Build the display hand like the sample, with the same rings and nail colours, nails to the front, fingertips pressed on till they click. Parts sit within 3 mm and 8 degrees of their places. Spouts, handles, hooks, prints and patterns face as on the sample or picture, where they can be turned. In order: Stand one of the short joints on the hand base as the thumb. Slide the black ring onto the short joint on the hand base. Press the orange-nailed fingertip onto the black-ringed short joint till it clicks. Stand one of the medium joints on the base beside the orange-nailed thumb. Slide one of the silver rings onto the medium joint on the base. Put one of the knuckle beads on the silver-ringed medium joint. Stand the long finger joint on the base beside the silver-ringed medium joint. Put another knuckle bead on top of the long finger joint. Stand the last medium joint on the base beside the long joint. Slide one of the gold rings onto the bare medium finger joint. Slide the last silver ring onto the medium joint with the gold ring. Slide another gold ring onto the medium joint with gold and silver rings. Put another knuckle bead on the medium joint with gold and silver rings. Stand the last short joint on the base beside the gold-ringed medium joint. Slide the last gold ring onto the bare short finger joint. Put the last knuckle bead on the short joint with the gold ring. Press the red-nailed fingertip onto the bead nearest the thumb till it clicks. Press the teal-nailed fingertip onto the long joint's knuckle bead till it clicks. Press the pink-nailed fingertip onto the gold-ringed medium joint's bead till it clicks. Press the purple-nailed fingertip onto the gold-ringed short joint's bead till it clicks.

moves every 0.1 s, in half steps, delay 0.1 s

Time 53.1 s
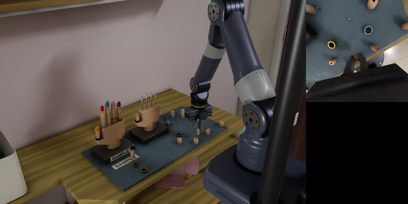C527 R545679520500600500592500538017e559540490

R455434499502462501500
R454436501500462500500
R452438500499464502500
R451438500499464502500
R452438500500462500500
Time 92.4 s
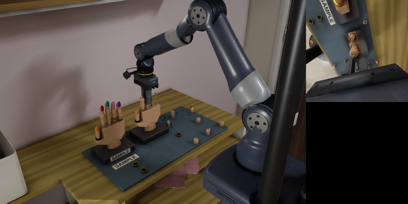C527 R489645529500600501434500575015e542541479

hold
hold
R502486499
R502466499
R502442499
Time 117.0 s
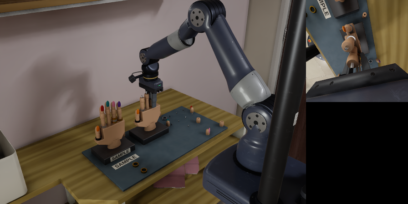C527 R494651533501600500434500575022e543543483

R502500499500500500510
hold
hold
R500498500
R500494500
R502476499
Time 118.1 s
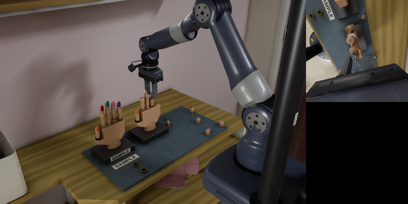C527 R495637535500600500433500575036e547539480

R551488592500480500500
R549514589500478500500
R541550575500478500500
R531580556500478500500
R522596537502478501500
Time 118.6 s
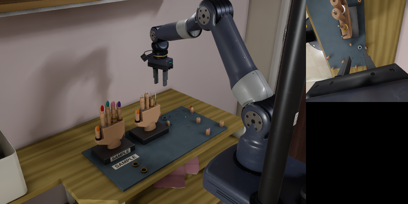C527 R506636556500600499420501560039e550545491

R514602524502480501500
R511606515502480501500
R508606510502480501500
R505594505500480500500
R503584503500482500500
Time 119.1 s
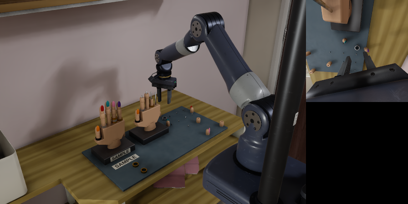C527 R510665563500600500410500543039e546558503

R502566501502486501500
R501544498502492501500
R501522498
R501506498500498500500
hold
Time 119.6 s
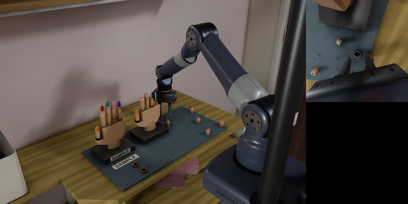C527 R510681564500600500406500533039e544567508

hold
hold
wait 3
R500510500
R500520500500500500493
R502522501
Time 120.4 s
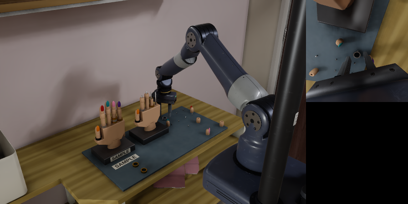C527 R510682564500600500405500533039e543568508

R502516501
R502510499
hold
hold
R501498498500500500467
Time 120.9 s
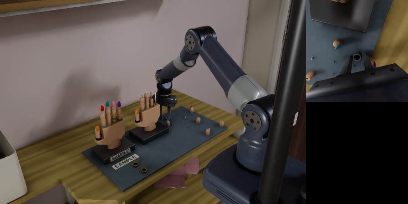C527 R510686564500600500405500533032e543570510

hold
hold
hold
R502496501
R502480501
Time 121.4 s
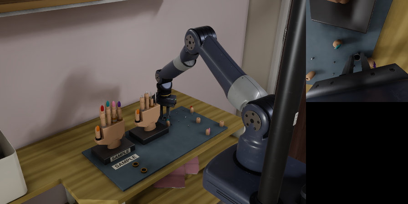C527 R510686564500600500405501533022e543570509

R501458498
R500432494
R498412491
R493398486499506502500
R490396477498512501500
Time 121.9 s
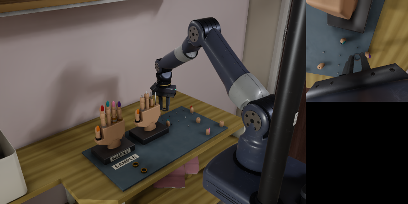C527 R509670563500600500406500533022e545562505

R486400467493520502500
R482402458491526504500
R478406449491530504500
R472412441491532504500
R467420436492532506500
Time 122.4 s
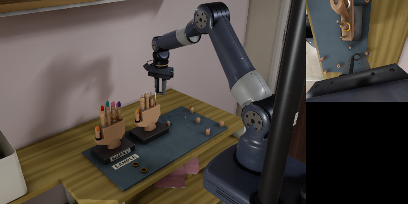C527 R504643552497600495416500554022e549547494

R466428431492530506500
R470444432492526506500
R472464441495522505500
R481494460495516503500
R491516479497510503500
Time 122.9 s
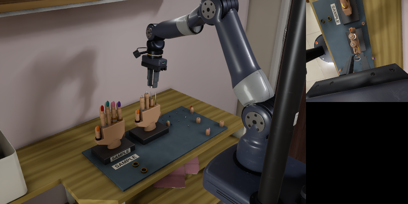C527 R496629536490599491431500572022e551537481

R498514493497506503500
R501504498
hold
hold
R504518501493500511500
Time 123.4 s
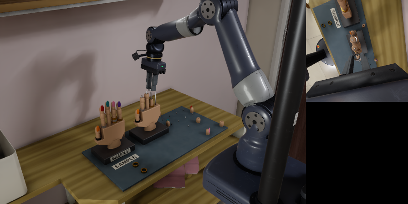C527 R494631534488599489435500576022e551537480

R504536501485500519500
R503542503482500522500
R502536501485500519500
R502526499491500510500
R502512499499500502500
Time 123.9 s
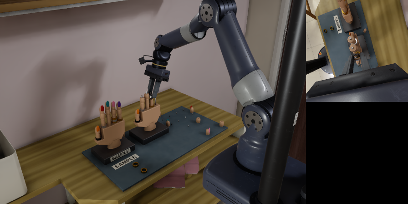C527 R494640534474594478435500576022e552541487

R499506496509500488500
R497504495518500478500
R497502495520500478500
R501502498517500484500
R502506499517500482500
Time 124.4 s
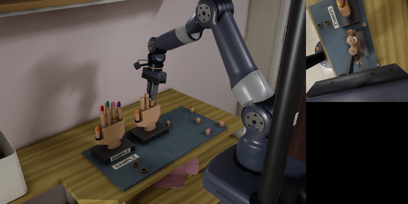C527 R494642533485598487435500576022e549541484

R502510499518500478500
R502520501515500483500
R502528501508500492500
R502526499503500497500
R502516499
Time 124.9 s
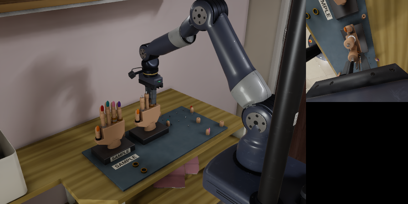C527 R494648533500600500434500576022e544542482

R502506501
hold
hold
R502500499500500500510
hold
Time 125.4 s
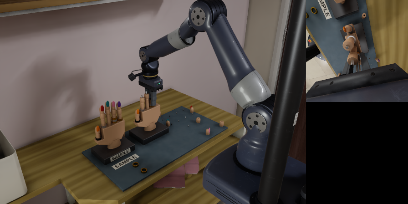C527 R494649534500600500434500576023e543543483

hold
hold
R502486501
R502466499
R502442499
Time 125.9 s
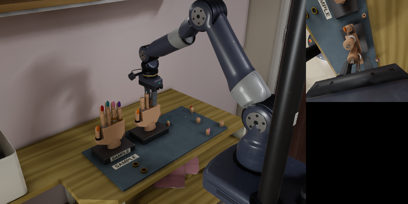C527 R494647534501600500434500576032e543542482

R502418499
R499408487
R494408467
R486440443500500500507
R479490420
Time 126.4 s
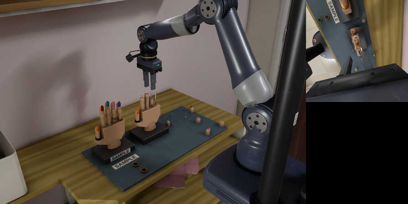C527 R493625529500600501435500576032e549535475

R477534412
R477556413
R479568420
R480572425
R482574427
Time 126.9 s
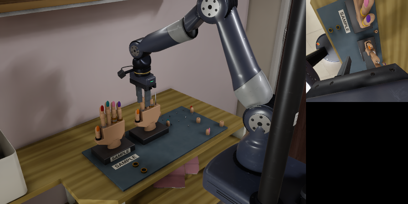C527 R486638506501600501435500576039e547533466

R482576427
R484578428
R483578431
R482580433
R484580436
